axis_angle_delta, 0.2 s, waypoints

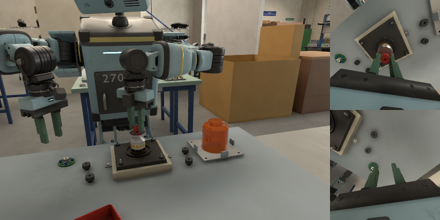R 493 -252 145, 0 1 -100, 79 -62 -1, 37. L 463 -6 132, 0 -1 -100, 70 71 0, 24. Base. Camera 1128 -97 404, -91 26 -31, 28 96 -1

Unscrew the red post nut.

left position: 0.0 0.0 0.0; rotation: 0.00 0.00 1.00 25.5; gripper: 0.0
base: 0.0 0.0 0.0
